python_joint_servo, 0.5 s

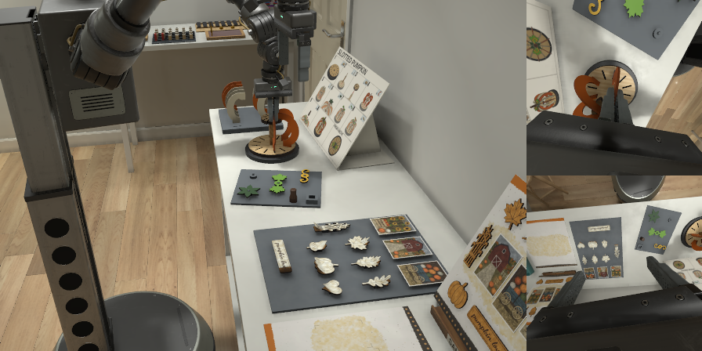R joints 150 40 -134 109 -78 40 146, 453 -358 442, 0 0 -100, 0 100 0, 110. L joints 104 4 -127 88 -54 16 -105, 547 79 145, 0 0 -100, -99 16 0, 3. Torso joints 789. Base. Camera 81 -1386 783, 25 84 -48, 96 -29 -2
right.servo_j([2.623, 0.701, -2.333, 1.909, -1.359, 0.704, 2.550])
right.gripper.move(0.110)
left.servo_j([1.822, 0.062, -2.220, 1.534, -0.943, 0.272, -1.830])
left.gripper.move(0.003)
torso.move(0.789)
base.move(0.000, 0.000, 0.000)

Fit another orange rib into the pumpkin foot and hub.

right.servo_j([2.622, 0.700, -2.333, 1.908, -1.358, 0.704, 2.550])
left.servo_j([1.798, 0.058, -2.230, 1.517, -0.933, 0.258, -1.837])
left.gripper.move(0.000)
